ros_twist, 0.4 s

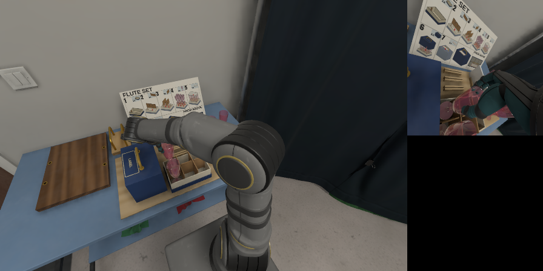R 464 77 1023, 0 -1 -100, 70 -71 1, 39, tips 13 14 105, 18 64 105, 3 67 105. Base. Camera 13 125 1512, 64 -30 -71, -42 -91 0

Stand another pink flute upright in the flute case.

twist: {linear: {x: 0.002, y: 0.001, z: -0.092}, angular: {x: 0.00, y: 0.00, z: 0.00}}
gripper: {position: 0.024}
thumb: {thumb_x: 0.000, thumb_y: 0.000, thumb_z: 0.000}
index: {index_x: 0.000, index_y: 0.000, index_z: 0.000}
middle: {middle_x: 0.000, middle_y: 0.000, middle_z: 0.000}
cmd_vel: {linear: {x: 0.000, y: 0.000}, angular: {z: 0.000}}
